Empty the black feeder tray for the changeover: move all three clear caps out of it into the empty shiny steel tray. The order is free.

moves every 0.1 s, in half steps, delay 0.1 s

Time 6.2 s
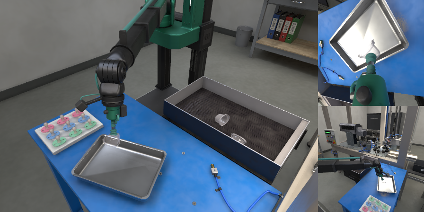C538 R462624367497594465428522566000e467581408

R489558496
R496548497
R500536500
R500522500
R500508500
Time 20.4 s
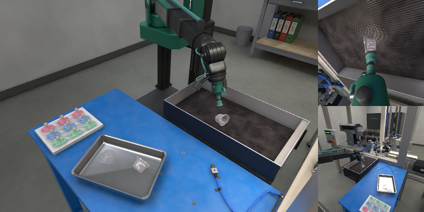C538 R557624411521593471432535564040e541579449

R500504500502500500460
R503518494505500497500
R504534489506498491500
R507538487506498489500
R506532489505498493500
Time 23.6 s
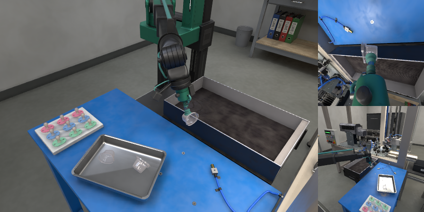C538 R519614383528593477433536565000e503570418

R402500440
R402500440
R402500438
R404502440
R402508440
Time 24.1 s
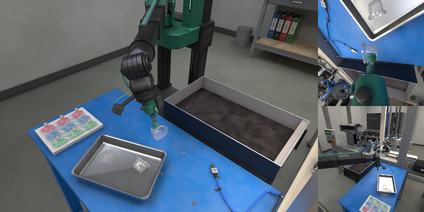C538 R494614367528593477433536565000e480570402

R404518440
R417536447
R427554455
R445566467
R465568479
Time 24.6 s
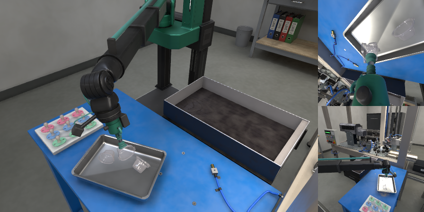C538 R471623353528593477433536565000e461580389

R487562491
R494550497
R498538500
R500524500
R500510500
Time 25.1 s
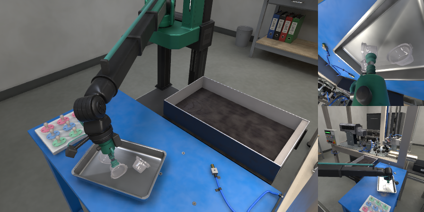C538 R468637351528593477433536565000e459591387

R500502500
hold
hold
R500500500500500500530
hold
hold
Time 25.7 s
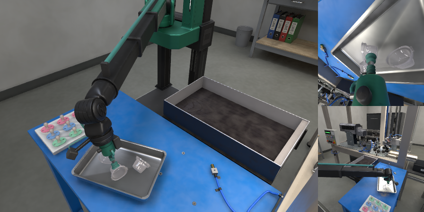C538 R468638351528593476433536565000e459591387

hold
hold
hold
R498494502
R495482505
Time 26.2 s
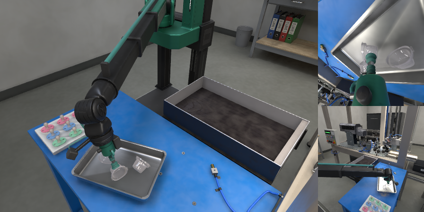C538 R468637351528593476433536565040e459591387

R492462509
R492440509
R493422505505500507500
R495408503515500517500
R500402500520500524500
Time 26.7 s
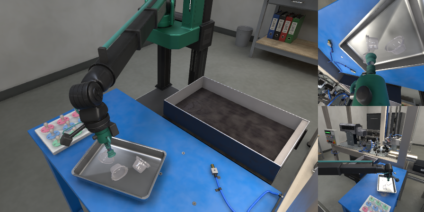C538 R466621353522596481431529567040e460575387

R500414500523500527500
R500442500518500522500
R500474500
hold
hold
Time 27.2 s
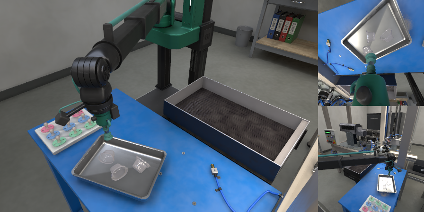C538 R466608353508599492429511569040e466562382

hold
hold
hold
hold
hold
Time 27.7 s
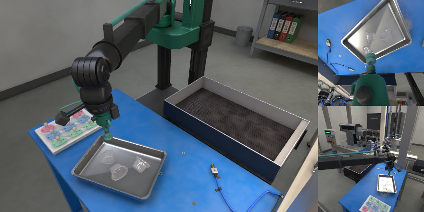C538 R466608353508599492429511569040e466562382

hold
hold
hold
hold
hold
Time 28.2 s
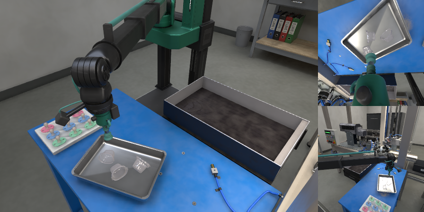C538 R466608353508599492429511569040e466562382

done
